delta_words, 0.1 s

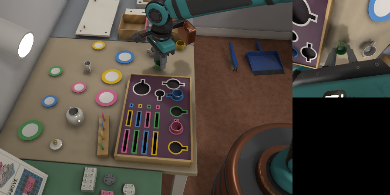R 48 690 747, 0 100 0, -48 0 88, 32. Camera 731, 0 77 64, 100 0 0

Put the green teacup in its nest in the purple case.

R right 5 up 33 near 24 ccw 21 close 6
